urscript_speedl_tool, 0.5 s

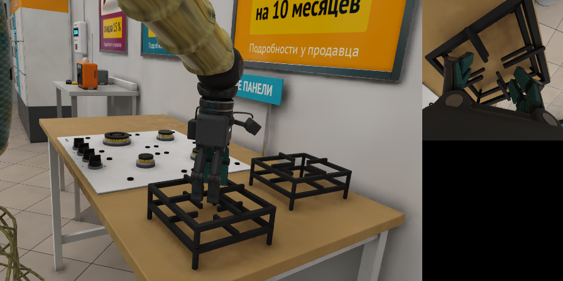R 16 246 610, 0 100 0, -21 0 -98, 82. Base. Camera 344, 2 24 97, 100 -7 0

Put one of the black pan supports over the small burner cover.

speedl(in_tool([0.000, 0.001, 0.006, 0.00, 0.00, 0.00]), a=5)
rq_move(160)
set_base([0.000, 0.000, 0.000])
